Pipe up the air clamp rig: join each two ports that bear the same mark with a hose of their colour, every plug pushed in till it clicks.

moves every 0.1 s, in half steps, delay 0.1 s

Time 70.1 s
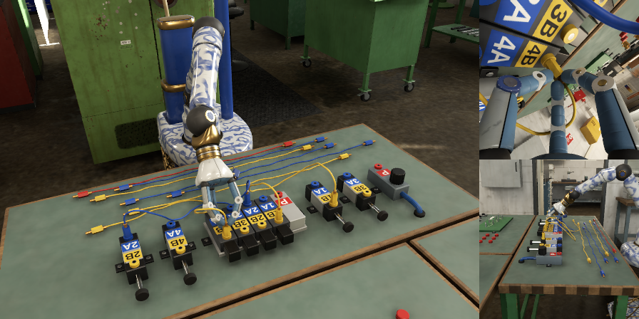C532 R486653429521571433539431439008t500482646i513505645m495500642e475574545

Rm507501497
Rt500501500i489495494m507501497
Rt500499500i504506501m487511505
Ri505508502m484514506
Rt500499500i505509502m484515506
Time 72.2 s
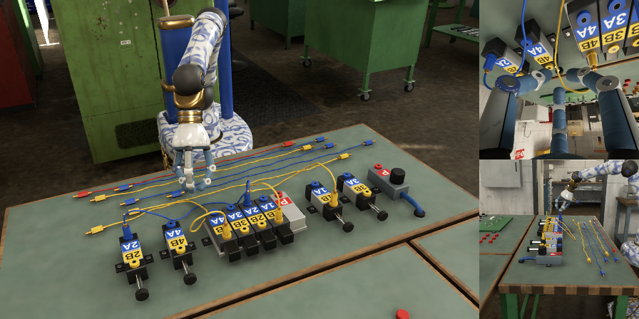C532 R467638444499589454586478455022t500481647i517510647m484510647e476569553

R433504523516474539500
R433508523516474539500
R431512521516474539500
R432516519516476539500
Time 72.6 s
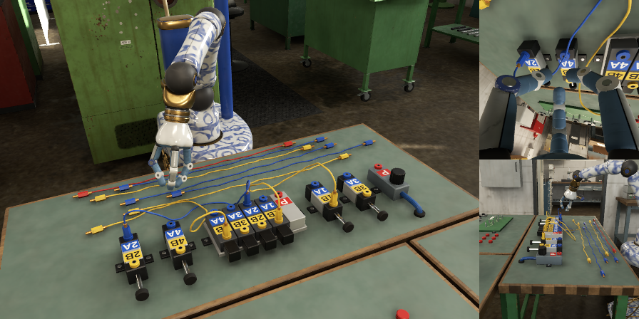C532 R452638449483591463596507472022t500481647i517510647m484510647e475569552

R432520519516476539500
R434524518516474537500
R435528516516474537500e514510491
R440532513516474539500
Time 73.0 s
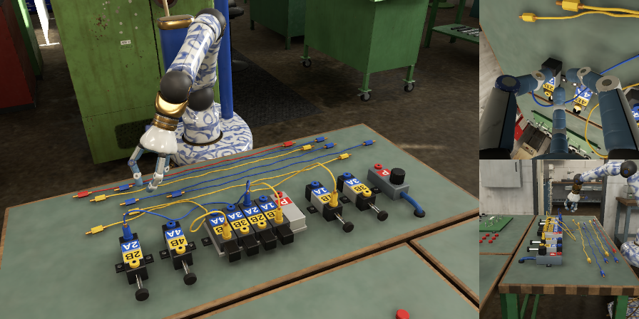C532 R437643453465588468593535493022t500481647i516510647m484510647e476569551

R444538510516474539500
R447542506516474539500
R456546502514474536500
R465544500513476534500
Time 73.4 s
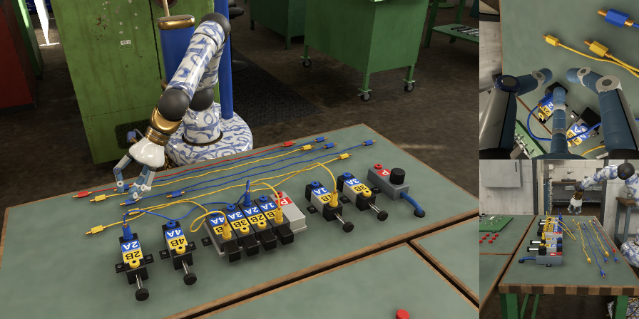C532 R424650456448579469579559516022t500481647i516510647m484510647e480573548

R474538498510482527500
R484530498508488518500
R488524497504494509500
R490522498501498504500
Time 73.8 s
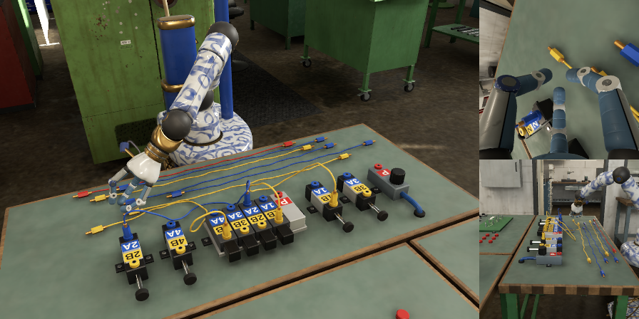C532 R418658455438571467563571532022t500481647i516510647m484510647e485578544

R495514497
hold
hold
R480508489
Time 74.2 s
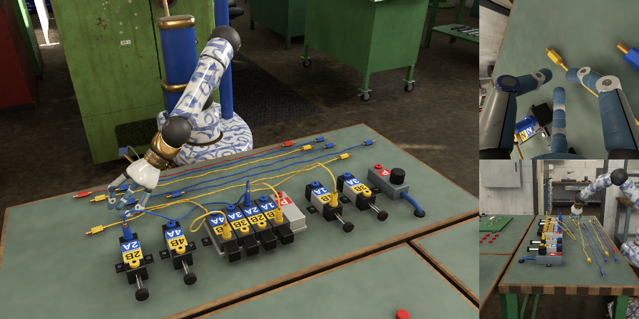C532 R416661455436570467561572533022t500481647i516510647m484510647e486580542

R461518481500498500500
R456532479
R465538484
R476534486
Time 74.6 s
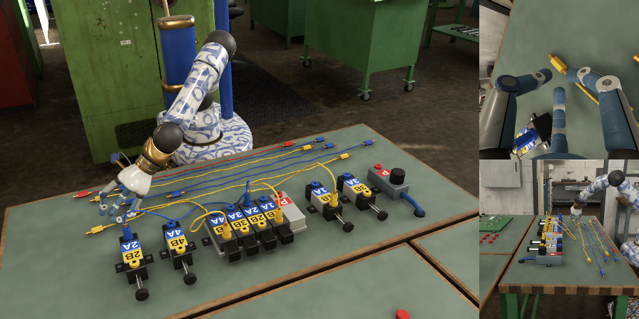C532 R410665452437570466561572533022t500481647i516510647m484510647e482583537

R486526491
R491518496498498500500
R494514499
R496510499
